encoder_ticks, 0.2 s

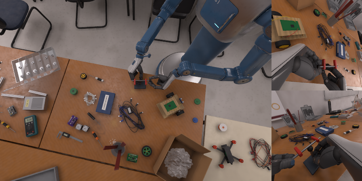R joints -1 20 -24 102 34 -38 39, 633 -41 815, 7 71 -70, 100 -9 1, 0, tips 22 59 175, 34 86 177, 8 72 177, -14 61 79, -31 59 72. L joints -11 17 -33 122 -10 -59 136, 567 23 887, 55 -74 -39, -44 -65 62, 9, tips 22 -52 176, 33 -84 178, 8 -81 177, -14 -58 85, -30 -58 77. Torso joints 535. Camera 869 260 1977, -14 -21 -97, -83 55 0
2037,2273,1779,3207,2435,1614,2491,0,22,59,175,34,86,177,8,72,177,-14,61,79,-31,59,72,1927,2244,1678,3432,1934,1371,3595,9,22,-52,176,33,-84,178,8,-81,177,-14,-58,85,-30,-58,77,535

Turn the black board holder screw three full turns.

2038,2272,1779,3207,2435,1614,2491,0,22,62,174,33,85,177,8,71,177,-15,61,80,-30,59,73,1903,2201,1638,3409,1685,1382,3580,0,23,-66,171,32,-76,175,9,-77,175,-14,-59,81,-30,-59,74,535
